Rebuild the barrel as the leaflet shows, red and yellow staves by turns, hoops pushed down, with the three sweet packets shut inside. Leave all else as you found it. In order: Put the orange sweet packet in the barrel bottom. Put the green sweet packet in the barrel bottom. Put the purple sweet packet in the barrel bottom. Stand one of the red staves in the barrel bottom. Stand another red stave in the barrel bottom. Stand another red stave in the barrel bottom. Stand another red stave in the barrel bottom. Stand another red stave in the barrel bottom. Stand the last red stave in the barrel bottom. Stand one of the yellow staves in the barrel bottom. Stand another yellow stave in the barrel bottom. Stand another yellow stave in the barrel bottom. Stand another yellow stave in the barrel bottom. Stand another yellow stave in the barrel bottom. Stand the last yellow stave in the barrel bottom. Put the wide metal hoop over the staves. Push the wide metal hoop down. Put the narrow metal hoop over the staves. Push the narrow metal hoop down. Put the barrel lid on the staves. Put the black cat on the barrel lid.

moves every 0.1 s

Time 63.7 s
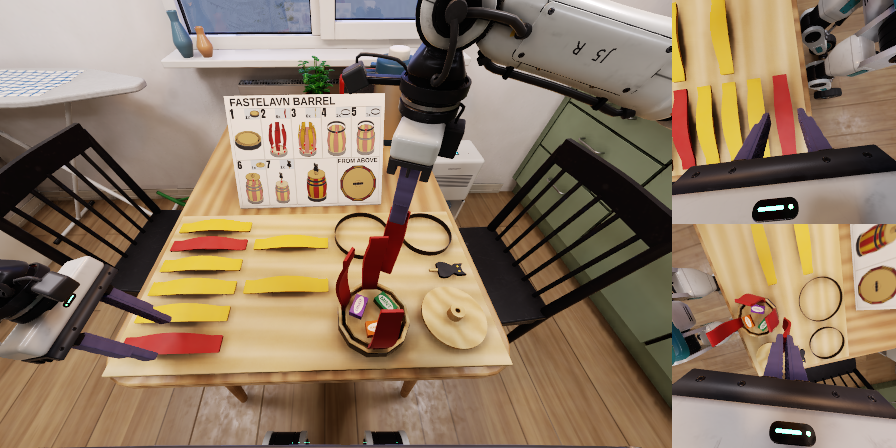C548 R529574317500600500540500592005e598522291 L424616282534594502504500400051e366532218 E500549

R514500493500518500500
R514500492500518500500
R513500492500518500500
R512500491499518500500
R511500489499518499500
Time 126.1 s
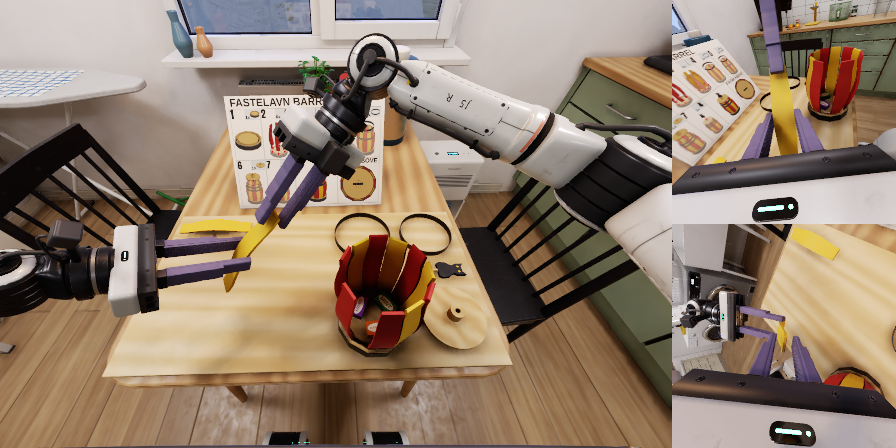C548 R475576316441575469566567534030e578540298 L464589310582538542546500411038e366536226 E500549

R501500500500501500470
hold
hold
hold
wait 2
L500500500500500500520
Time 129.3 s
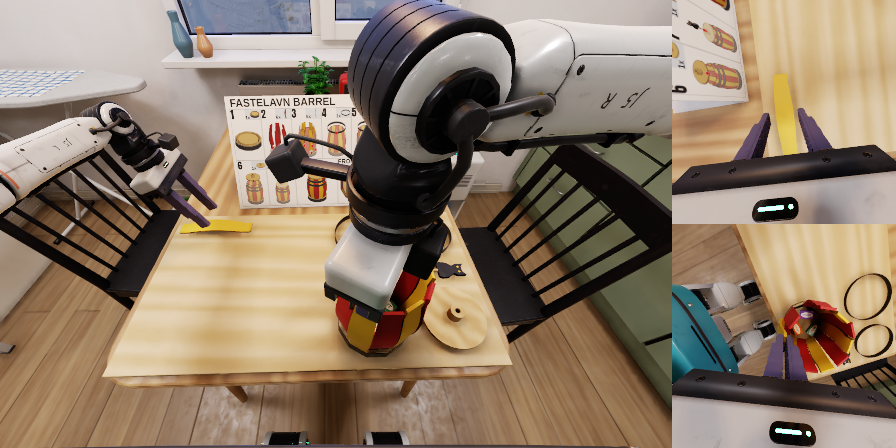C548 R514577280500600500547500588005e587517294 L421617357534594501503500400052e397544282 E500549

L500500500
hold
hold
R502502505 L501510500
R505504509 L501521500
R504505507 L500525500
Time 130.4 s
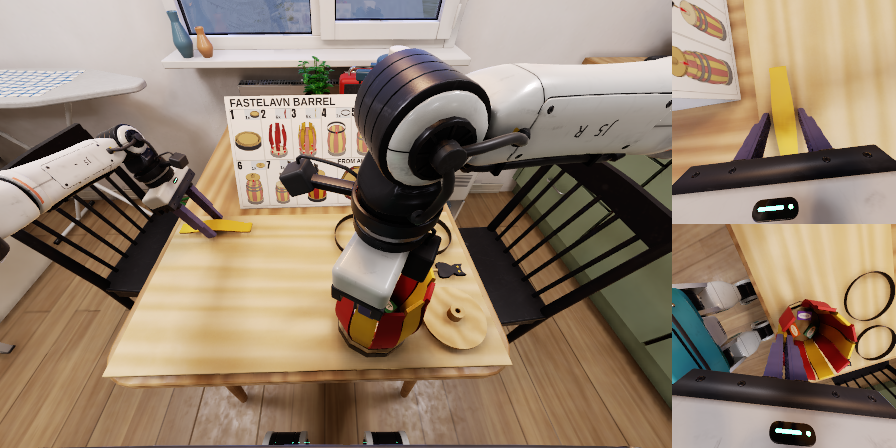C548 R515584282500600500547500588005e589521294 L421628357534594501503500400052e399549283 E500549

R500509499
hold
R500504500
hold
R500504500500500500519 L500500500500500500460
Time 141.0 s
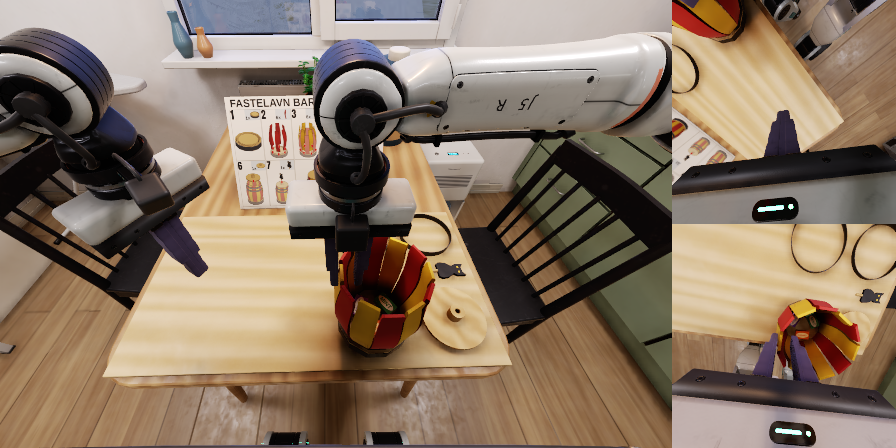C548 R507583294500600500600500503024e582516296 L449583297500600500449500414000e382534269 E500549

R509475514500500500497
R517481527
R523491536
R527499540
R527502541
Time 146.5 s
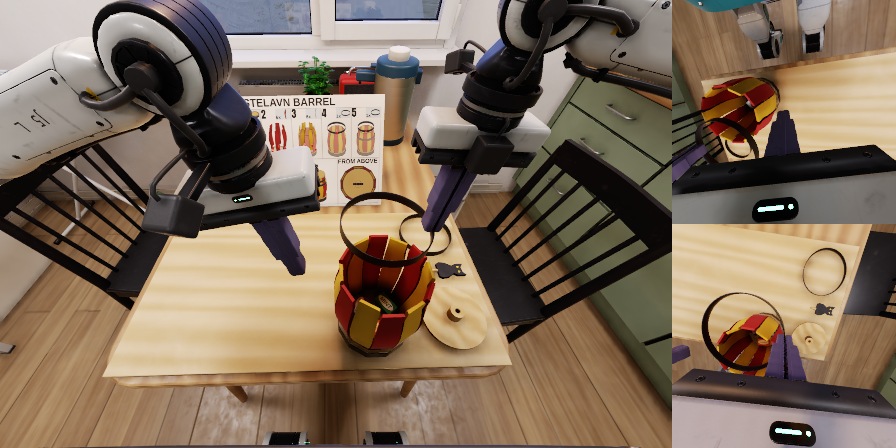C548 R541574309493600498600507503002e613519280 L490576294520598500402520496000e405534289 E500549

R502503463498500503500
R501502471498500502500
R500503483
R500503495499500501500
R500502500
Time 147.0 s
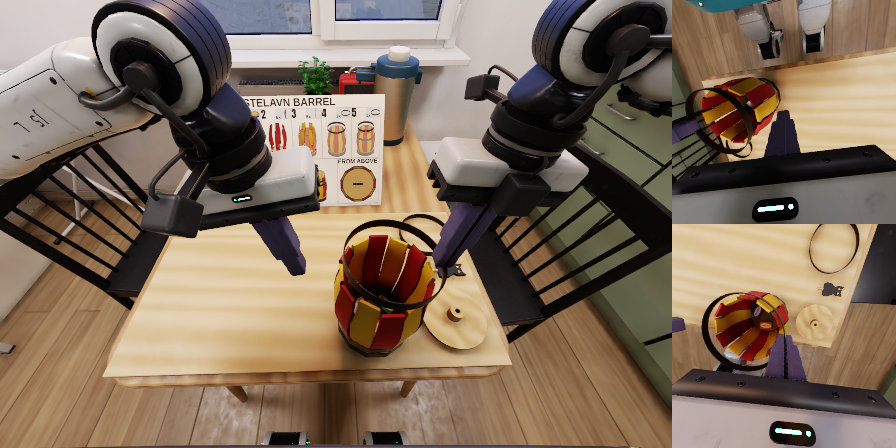C548 R542575297490599495599510503002e618520276 L490576294520598500402520496000e405534289 E500549

hold
hold
R499504501
R499507501500499500500
R500507501e500501500
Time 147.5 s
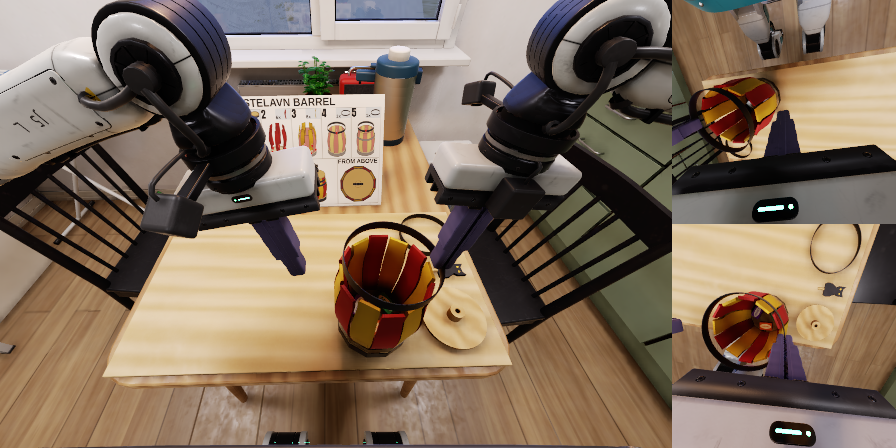C548 R541577297490599495599510504002e618521276 L490576294520598500402520496000e405534289 E500549

R499505500e501499499
R495502500499500500500
R491501501497500498500
R492500500497500497500
R495500498498500497500
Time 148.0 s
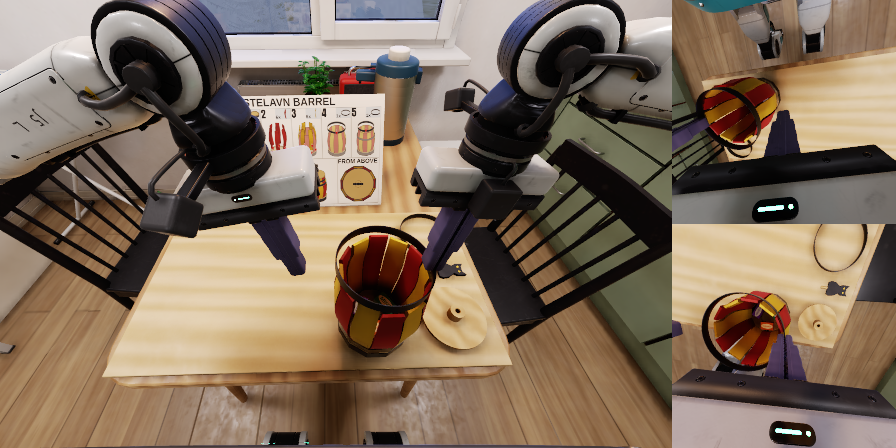C548 R539578297493599492600507504002e614520279 L490576294520598500402520496000e405534289 E500549

R498500497499500497500
R499500496499500496500
R500500496500500496500
R501500496501500496500
R502500497501500496500
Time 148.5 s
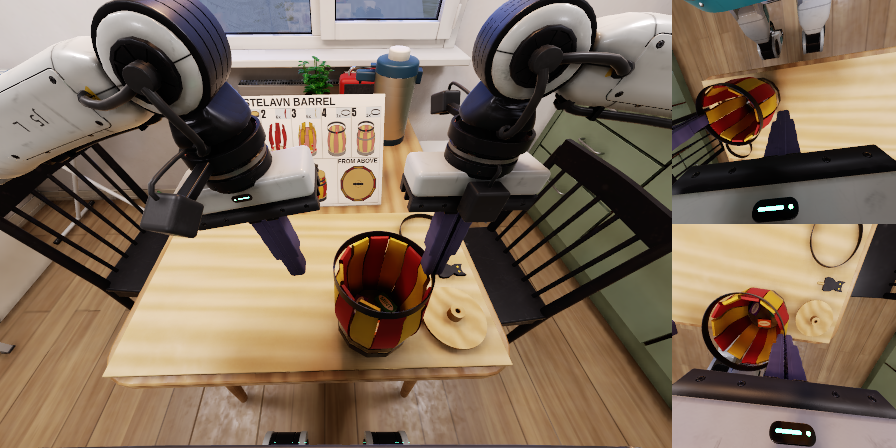C548 R538578295501600491600499503002e610518282 L490576294520598501402520496000e405534289 E500549

R503500498502499497500
R504500499502499497500
R504500499503500497500
R504500501503500498500
R503500502503500499500
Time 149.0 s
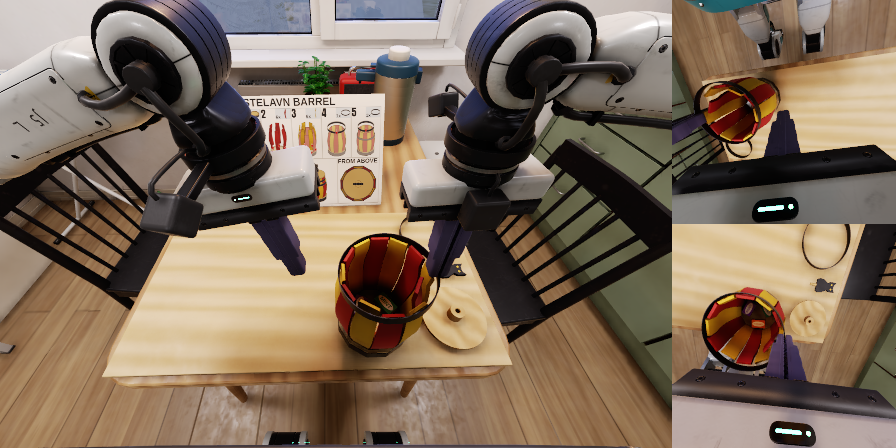C548 R540578295507600496600493504002e609516283 L490576294520598500402520496000e405534289 E500549

R502500503504500499500
R501500503504500499500
R499501502502500502500
R498503501501499504500
R499502500500500503500
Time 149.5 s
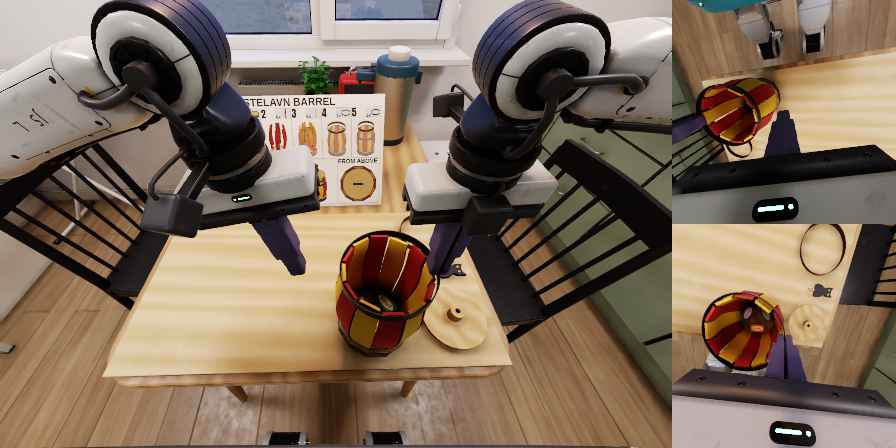C548 R540579296505600501600495504002e611517282 L490576294520598500402520496000e405534289 E500549

R499500500
hold
hold
R500500500500500500513
hold
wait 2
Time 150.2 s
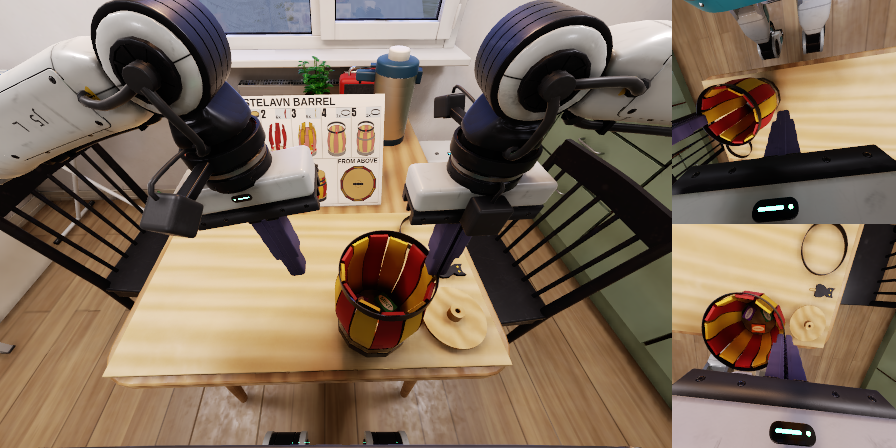C548 R540579296505600501600495504003e611517282 L490576294520598500402520496000e405534289 E500549

hold
hold
R500500500500500501484 L502501500
R501496500500500503500 L513502500501501500500
R502493499500500506500 L524502500
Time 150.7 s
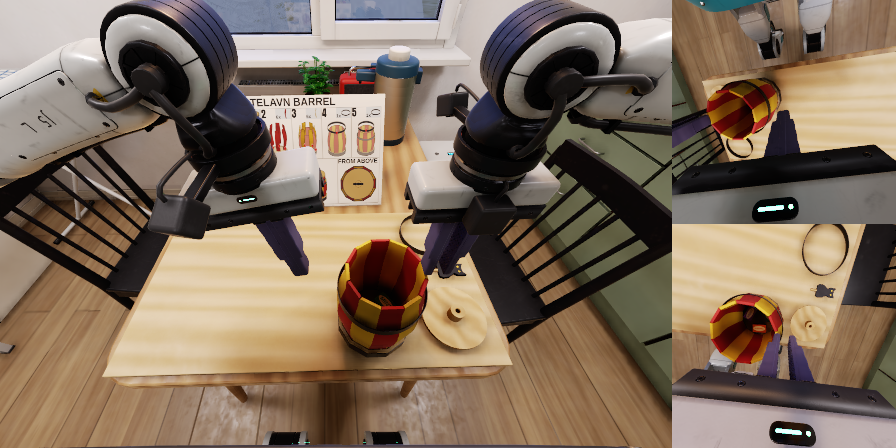C548 R540578296503600501600497504015e612517281 L492577294520598501402520496000e408534290 E500549

R503496500499500511500 L528502500
R503500500499500514500 L525503501
R502502500499500513500 L515502501
R501501500500500509500
R501500500500500505500
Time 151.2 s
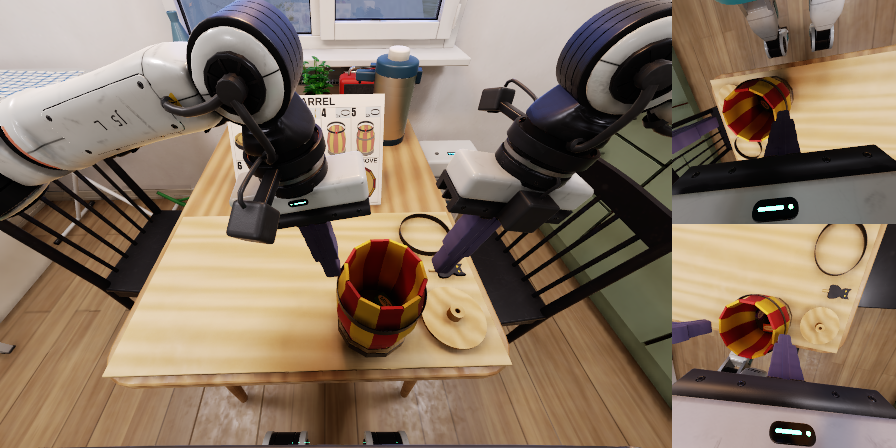C548 R541578296481598500598519504000e623523271 L502578294520598501402520497000e417533294 E500549

hold
hold
hold
R499513499 L500512500
R499526499 L500525500
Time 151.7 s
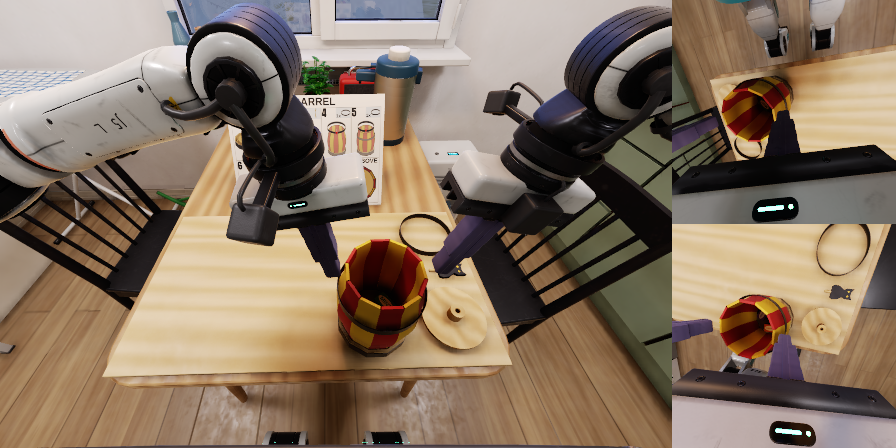C548 R542580296480598499598520504000e625524270 L502580294520598501402520497000e417535294 E500549

R499529499 L500528500
R499525500e500505500 L500525500
R499517500e500502500 L500517500
R500509500e500504500 L500509500
R500505500 L500506500499500500500
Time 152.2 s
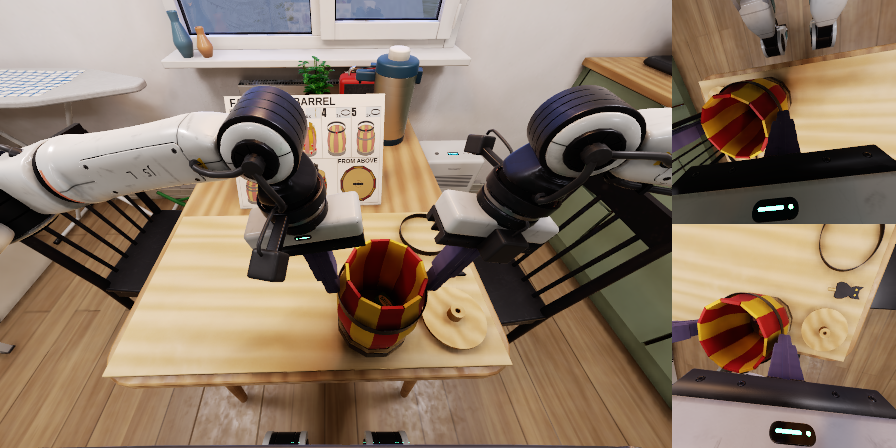C548 R541591296480598499598520504000e625528270 L502591294520598501402520497000e415541293 E500549

R501506500 L500504500
L500503501500500500500
hold
hold
R510498500 L495493500
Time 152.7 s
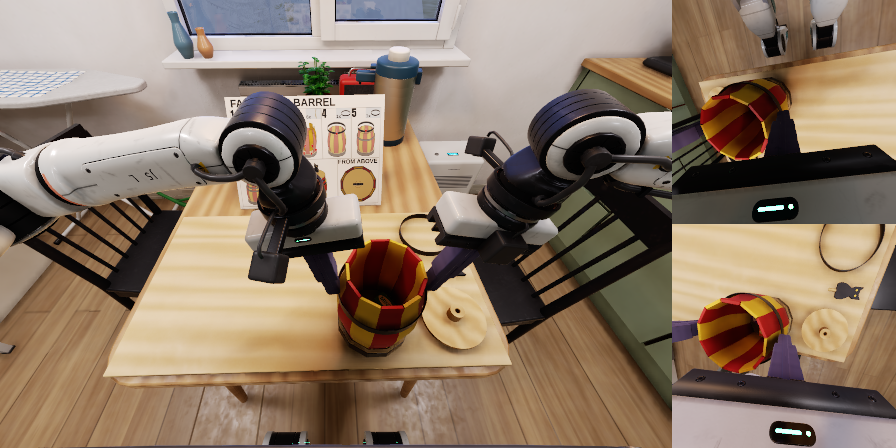C548 R541591296479598500598521504000e625529270 L502592295520598501402520497000e415541293 E500549

R521493501499500499522 L490483500
R531496509500500498500 L482473500
R537505519500500497500 L474470499
R532515530500500497500 L476476500
R523520538500500496500 L483483500
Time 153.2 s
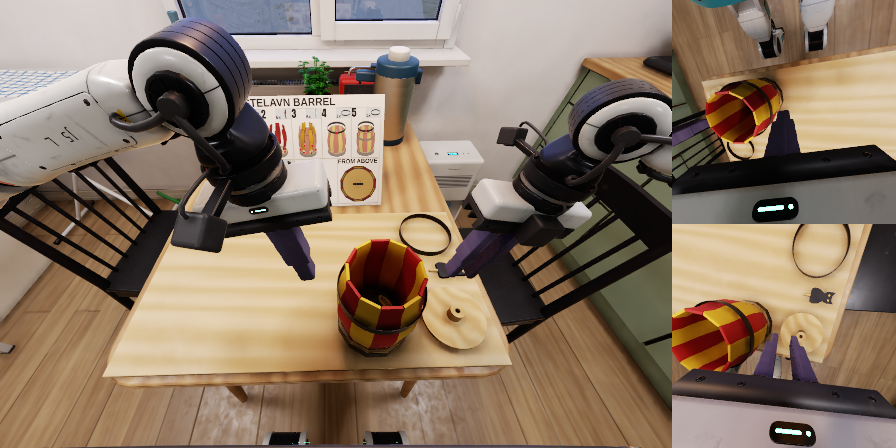C548 R557593304482598499598518503022e630530262 L492579294520598501402520497000e407535290 E500549

R519523542500499495500 L491491500
R518523543501500495500e487504519
R518523542501500495500e486504519
R518522543501500495500e485503520
R518523543501500495500
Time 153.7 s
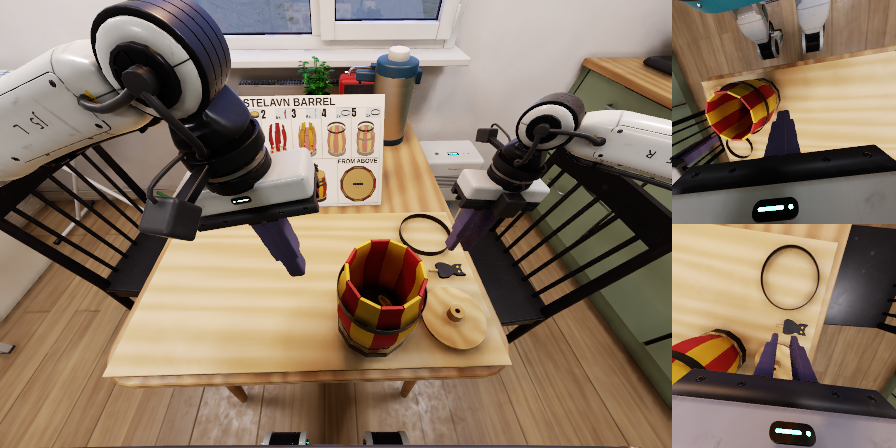C548 R567606327491600498600509504022e623533272 L490577294520598501402520497000e405534289 E500549

R517522543501500496500
R517523543502500496500
R517522542502500495500
R514518535501500496500
R510513526501500497500
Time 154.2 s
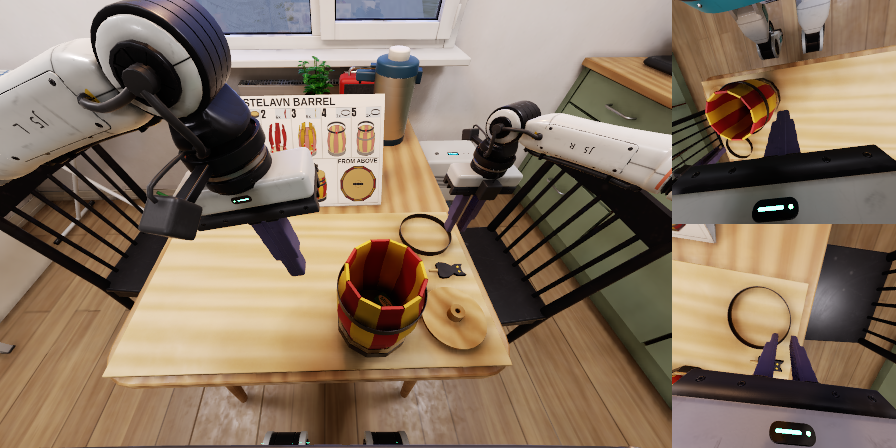C548 R577617349498600498600502504022e611538284 L490576294520598501402520497000e405534289 E500549

R505506514502500498500
R500502505
R499500501
hold
hold
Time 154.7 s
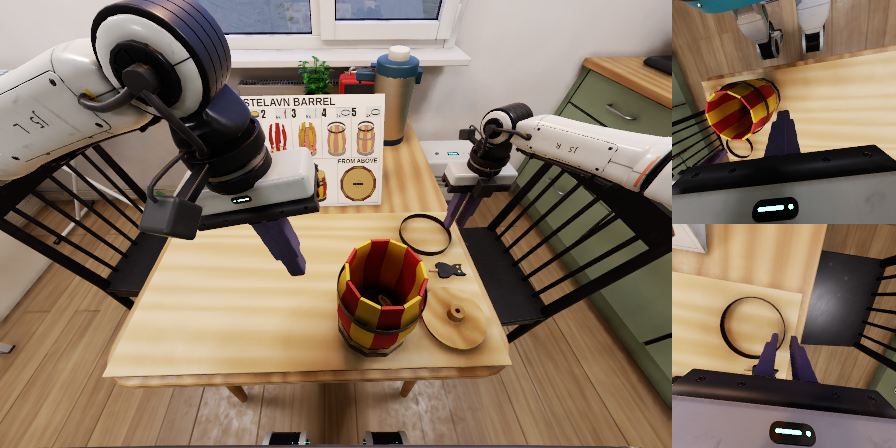C548 R578619353500600500600500504022e608539285 L490576294520598501402520497000e405534289 E500549

hold
R500509501
R501517501
R501520500500501500500
R500517500
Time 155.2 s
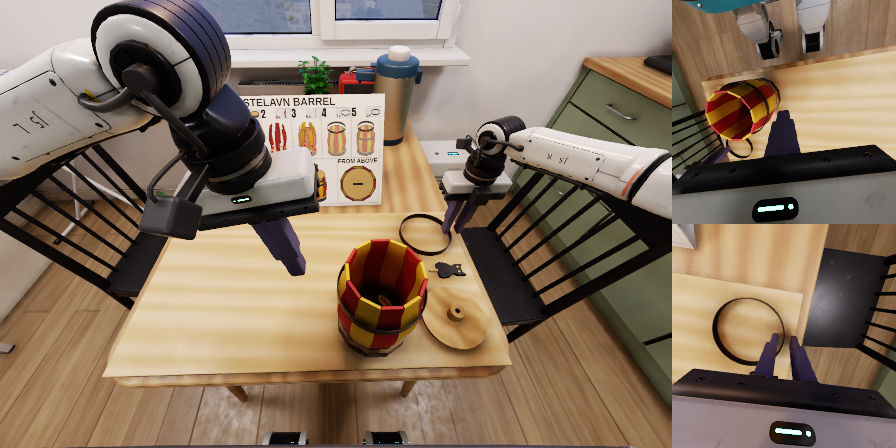C548 R578626353500600500600500503022e607541286 L490576294520598501402520497000e405534289 E500549

R500511500
hold
hold
R500499500500500500478
hold
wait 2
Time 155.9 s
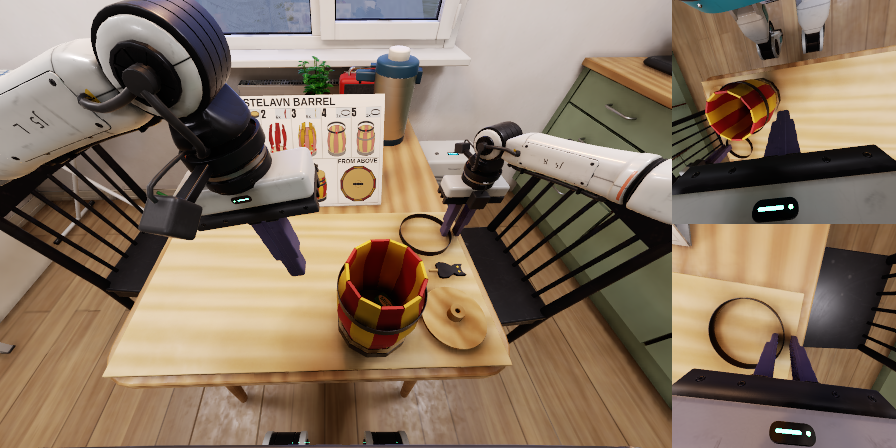C548 R578628353500600500600500503019e607543286 L490576294520598501402520497000e405534289 E500549

hold
hold
R500498500
R500487500
R499473499
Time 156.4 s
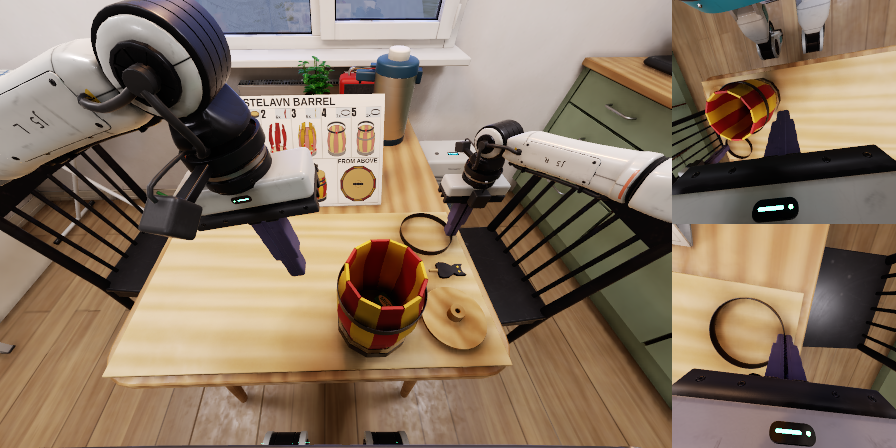C548 R578625353500600500600500503002e607542285 L490576294520598501402520497000e405534289 E500549

R495461494
R492455488
R489453484
R487454481
R486455481
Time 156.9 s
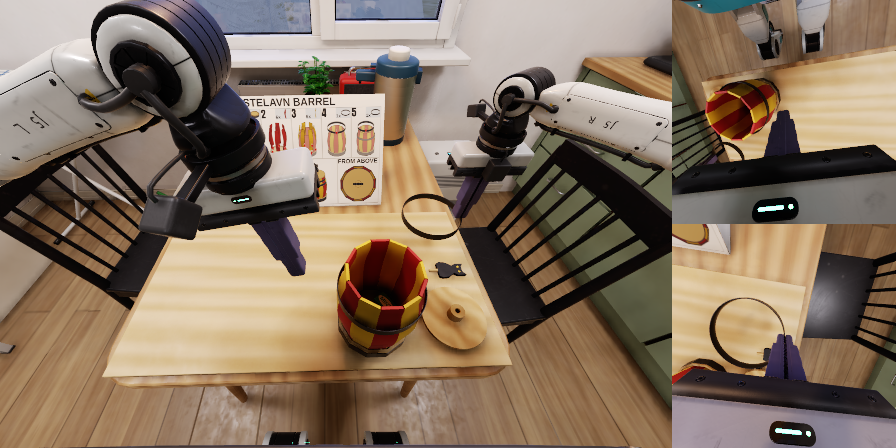C548 R573601346501600501600499504002e613531282 L490576294520598501402520497000e405534289 E500549

R486456481e505479494
R486455481499500501500
R486456480
R484461477
R481468474
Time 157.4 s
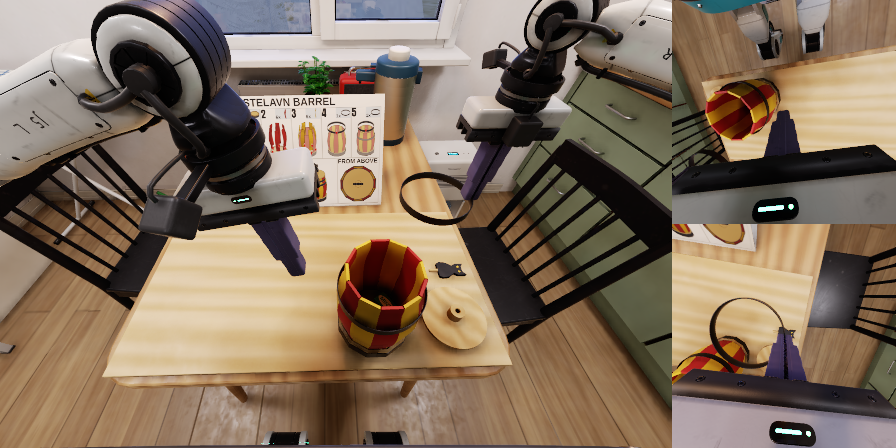C548 R566577335500600501600500504002e615521279 L490576294520598501402520497000e405534289 E500549

R478481470
R477493467
R477500467
R476502467
R475502467
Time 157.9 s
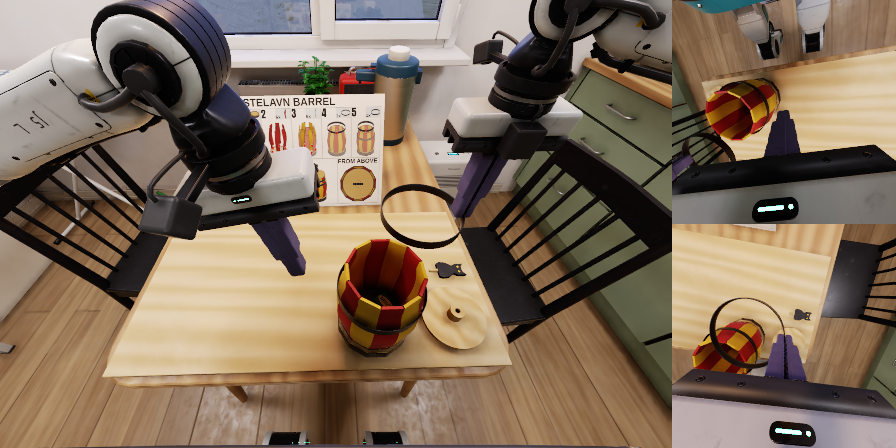C548 R553573317500600501600500503002e616519278 L490576294520598501402520497000e405534289 E500549

R475502466499500502500e497495501
R476502466
R477502467
R479502472
R483502477
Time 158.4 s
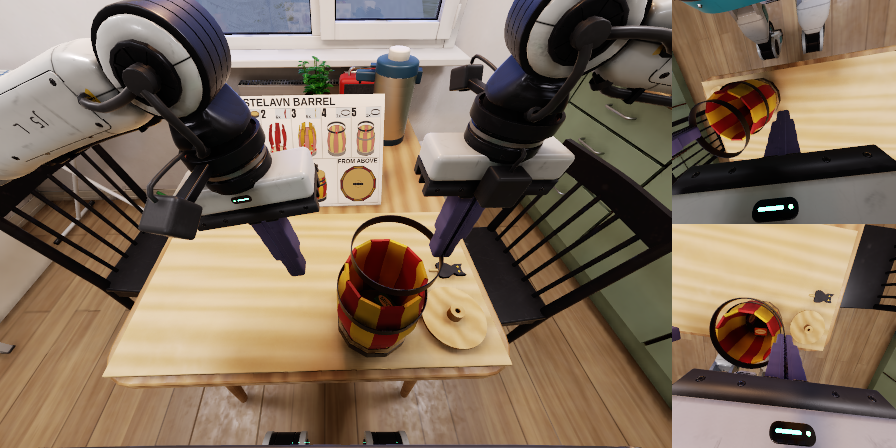C548 R540574299499600500600501503002e613516280 L490576294520598501402520497000e405534289 E500549

R491502487
R498503497
R500502500
hold
hold
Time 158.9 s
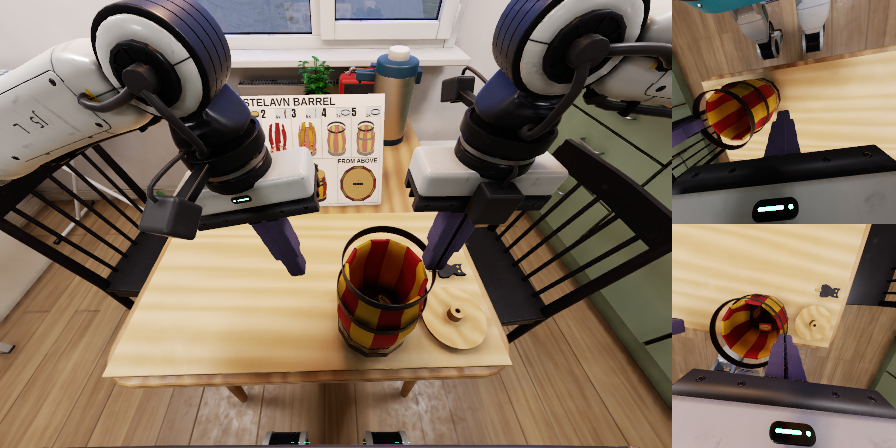C548 R538575296499600500600501503002e612516281 L490576294520598501402520497000e405534289 E500549

R500504501
R500509501501499501500
R500510500
R500508500
hold
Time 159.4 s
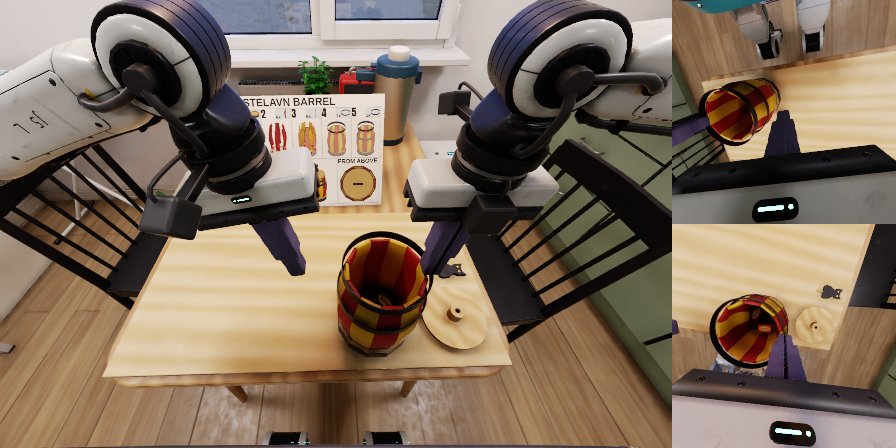C548 R538579296498600501600502504002e613518281 L490576294520598501402520497000e405534289 E500549

R500501500
hold
hold
R499500500500500500513
hold
hold
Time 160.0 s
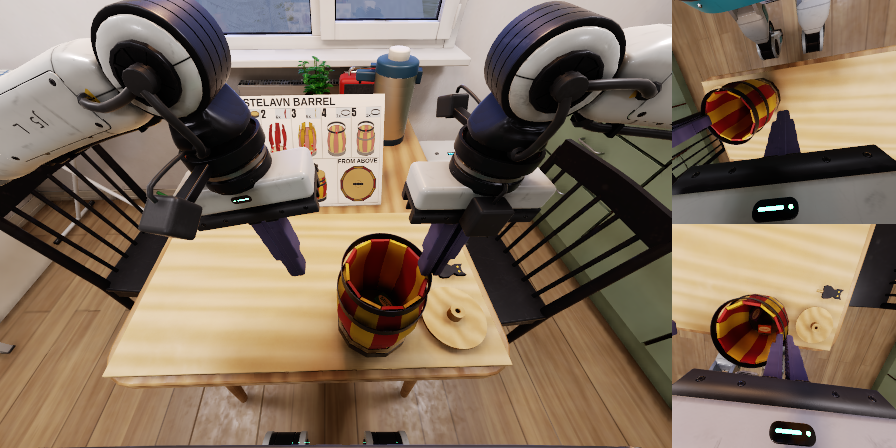C548 R538579296498600501600502504015e612518281 L490576294520598501402520497000e405534289 E500549

hold
R501499500500500500484 L503500500
R502495500500500502500 L514501501
R502492500500500505500 L526503501
R504496500500501508500 L531503501
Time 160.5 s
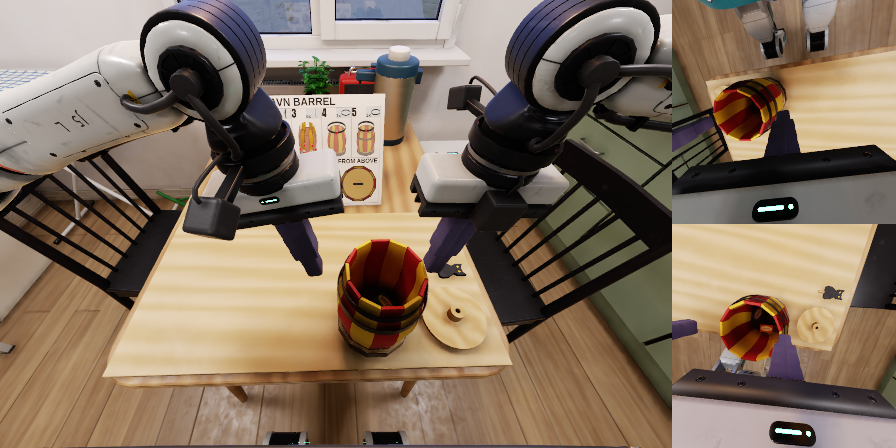C548 R538577296493600501600507504000e615518279 L498577294520598500402520497000e411534292 E500549

R505501500499501511500 L528502501e525495510
R505502499499500510500 L516501501
R503501499500500507500 L505500500
R501500500
R500500500500500501500
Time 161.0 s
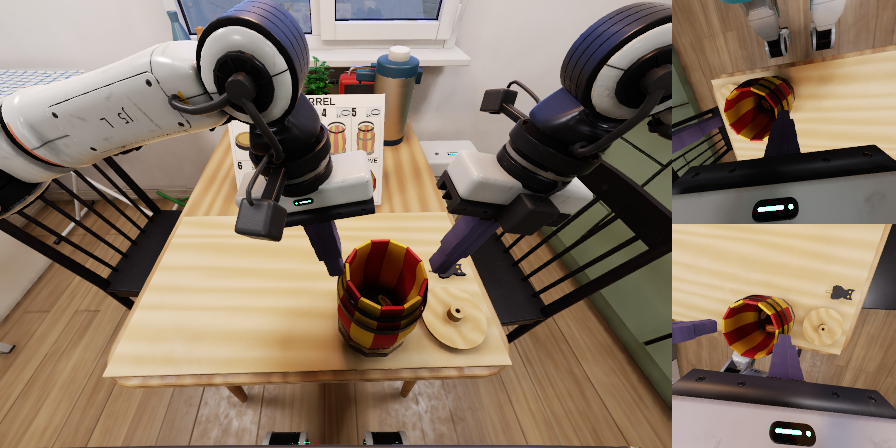C548 R540578296480598500598520503000e624523271 L503578295520598501402520497000e418533294 E500549

hold
hold
R500506500 L500506499
R500512500499500500500 L500512499
R500514500 L500513500
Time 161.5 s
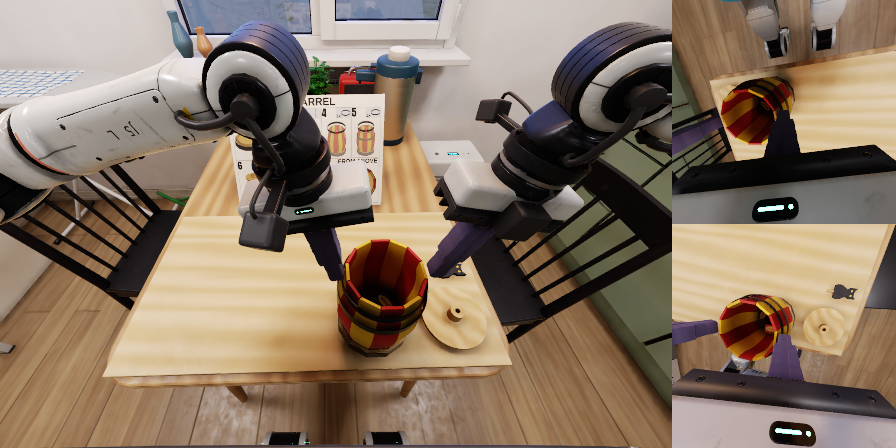C548 R540581296480598499598520503000e624524270 L504581294520598501402520497000e418534294 E500549

R500512500 L500511500
R500509500 L500509500
R500507500 L500508500
R500506500 L500506500
R500507500 L500506500
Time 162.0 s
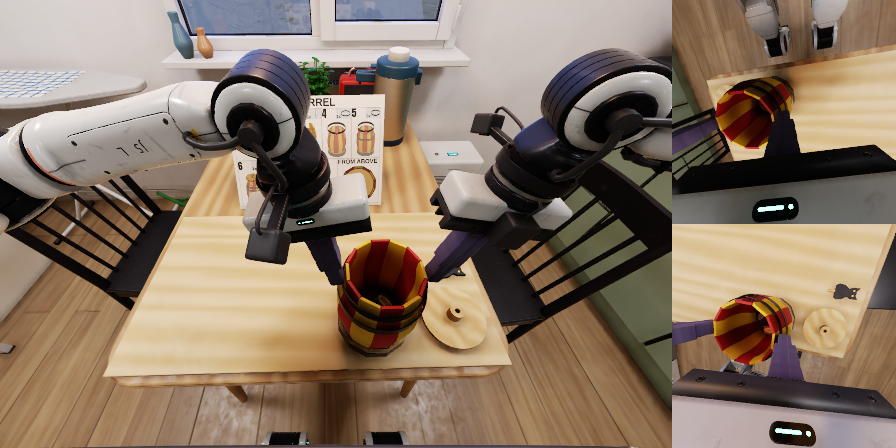C548 R540584296479598500598521503000e624526271 L504584295521598501402521497000e417537294 E500549

R500507500
R500507500
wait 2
R510500500 L488499500
R522495501499500498540 L474493499499500502540
R533496501499504496540e513495480 L459492499499500503540
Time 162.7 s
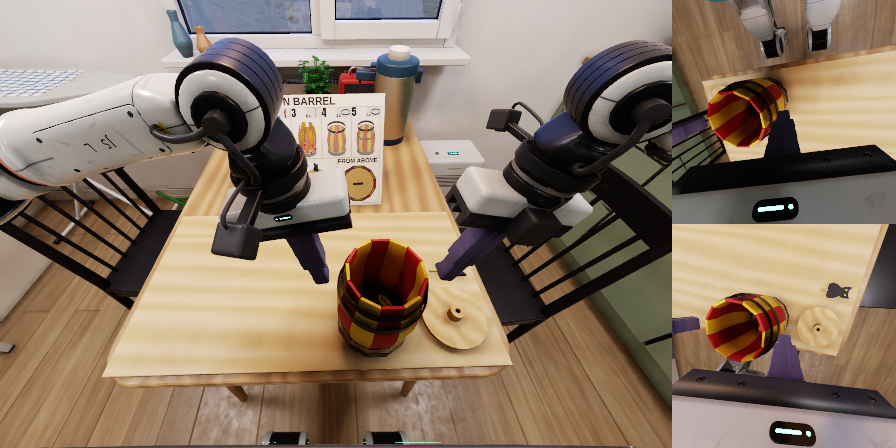C548 R546583296481598499598519502000e627526267 L496582294519598501402519497000e412536292 E500549

R540502501499508493540 L448494498500500505540
R535509501500511491540 L444497498500500509540
R526516501499513489528 L444498498499500512540
R519528501499512490500 L452498499499500511524e478488484
R514540500499510492500 L464498499500500509500e484483487
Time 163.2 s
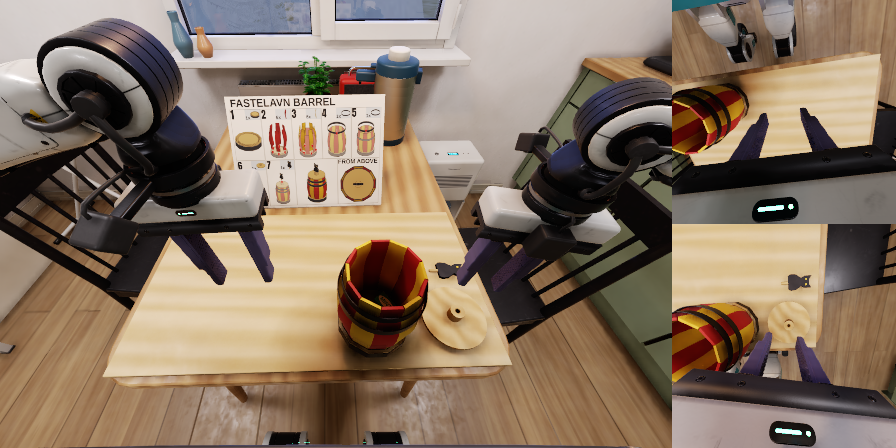C548 R562593297497600500598503481044e631527261 L468581293503600500400503496060e395533281 E500549

R508548500500505495500 L481499499e493488493
R503549500 L494500500499500502500e498495498
R500541500
R500530500
R500516500
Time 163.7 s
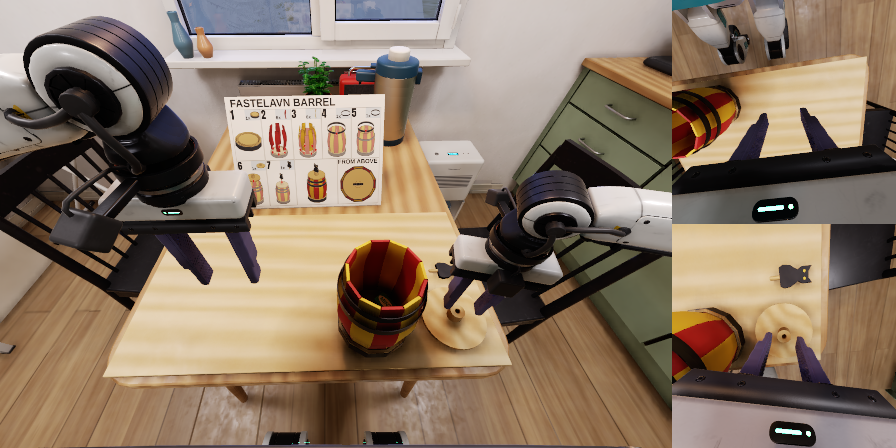C548 R564615296500600499598500478044e630535263 L464581293500600500400500496060e392529279 E500549

R500505500
hold
hold
R500508500500501500500
R500517500
R500519500
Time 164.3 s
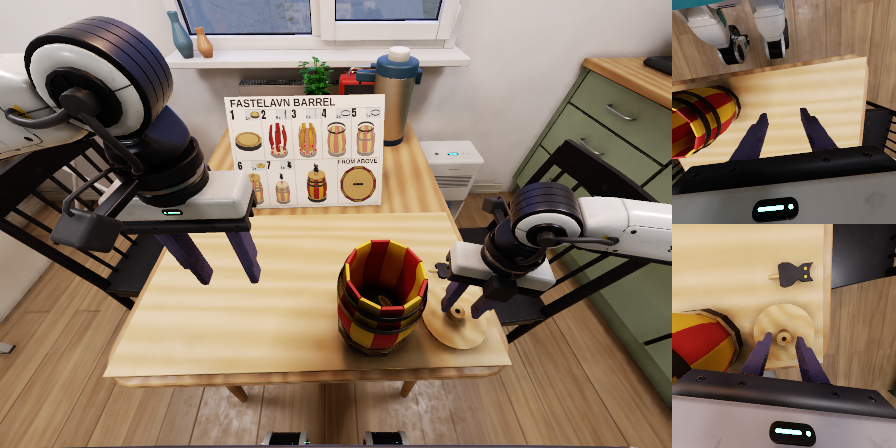C548 R564619297500600500597500478044e629537263 L464581293500600499400500496060e392529279 E500549

R499517500
R500510500
hold
R500500500
R500500500500500500460
R500500500500500500460
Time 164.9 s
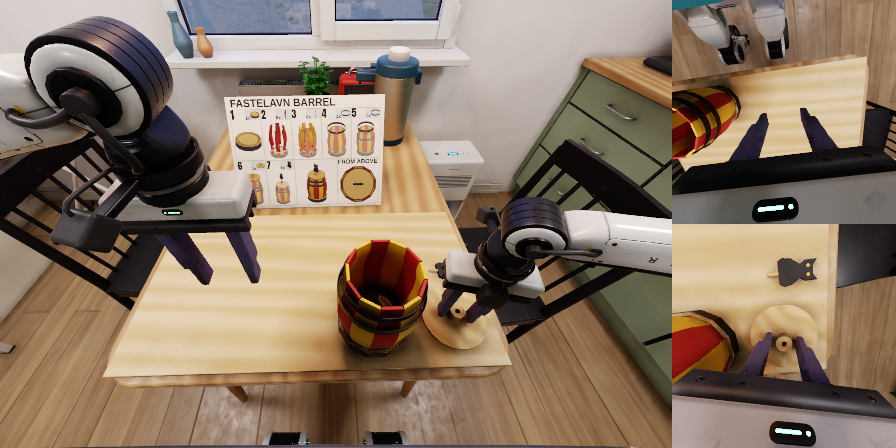C548 R564624296500600500597500478044e629539264 L464581293500600500400500496060e392529279 E500549

R500500500500500500460
hold
R500500500500500500473
hold
R500498500
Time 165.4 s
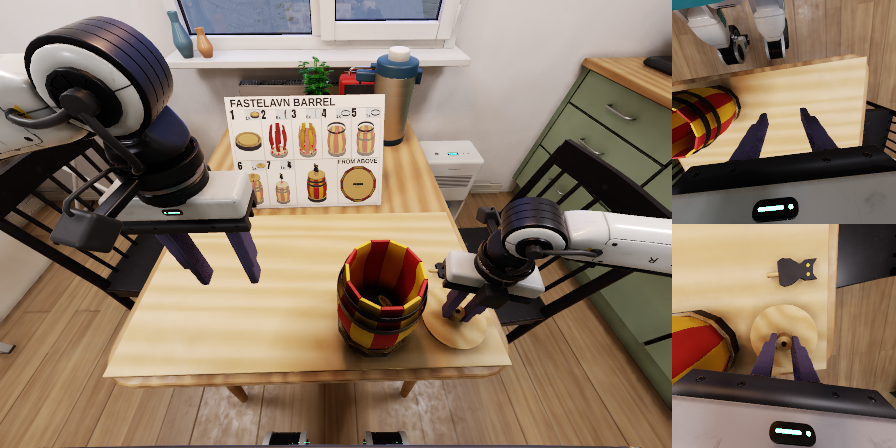C548 R564624296500600500597500478026e629539264 L464581293500600499400500496060e392529279 E500549

R500486500500502500500
R500472500500503500500
R500461500500504500500
R500453500500504500500e502481497 Le501500500
R500450500499505500500e500479499
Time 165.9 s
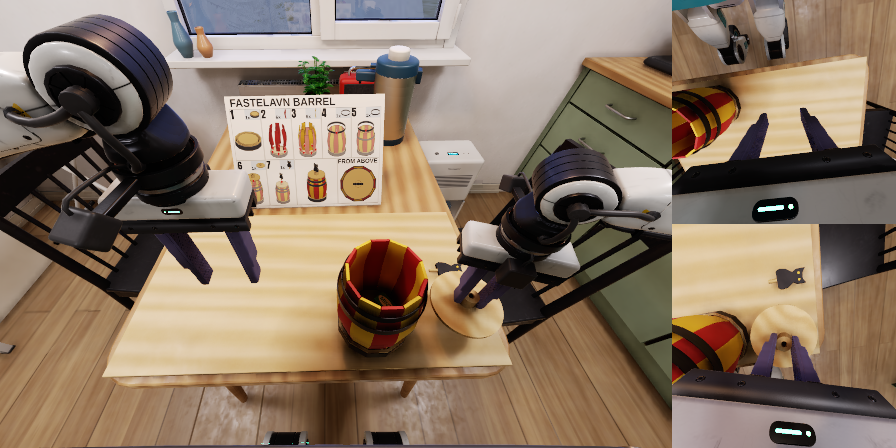C548 R564604296500600500596500471026e630533262 L464581293500600499400500496060e392529279 E500549

R500450500499505500500
R500451500499505500500
R500451500500505500500
R498450500500505500500
R495453500500505500500
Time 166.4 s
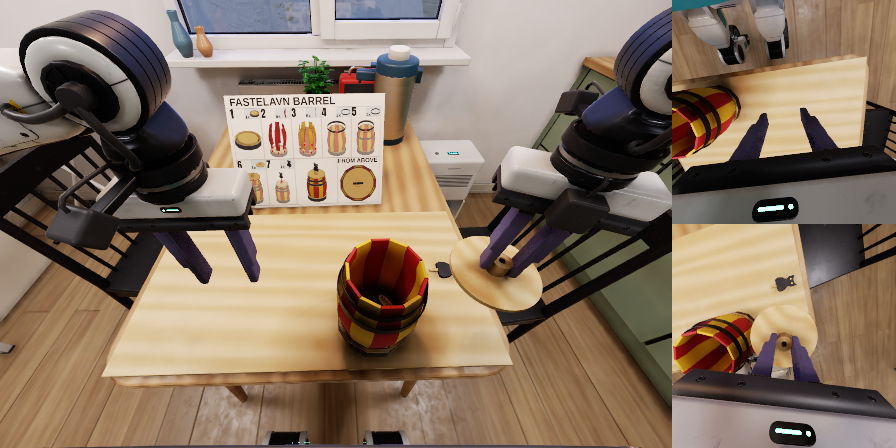C548 R563576296499600500592501462026e630523262 L464580293500600499400500496060e392529279 E500549

R483465500499507500500e486478515
R470478500499508500500e479480524
R463491500500508499500e475485528
R460500499500508500500
R459503499500508501500
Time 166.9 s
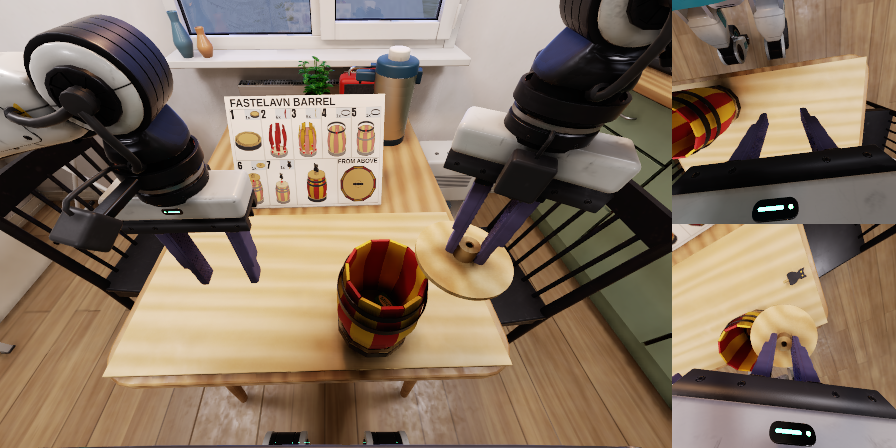C548 R545569296500600499586499448026e618514274 L464581293500600499400500496060e392529279 E500549

R459503499500508501500
R459503499500508501500
R461503499500507500500
R466503499501506500500
R473502500501505501500
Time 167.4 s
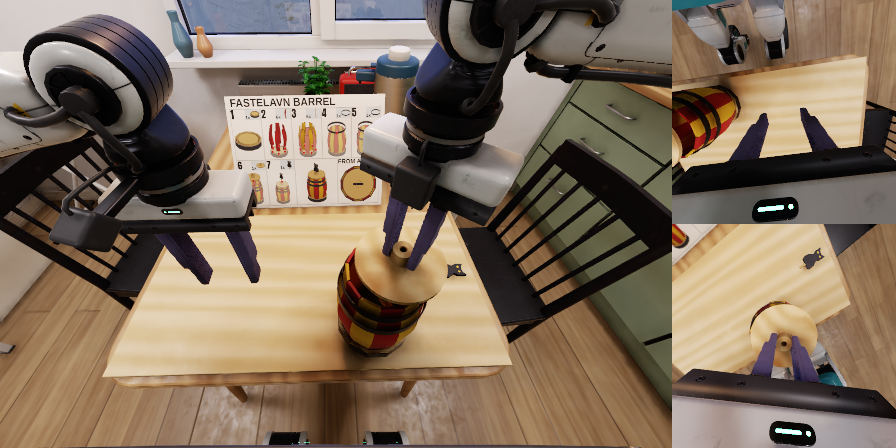C548 R524571295501600500578499437026e600510287 L464581293500600499400500496060e392529279 E500549

R485502500500503501500
R496503500
R500502500
hold
hold
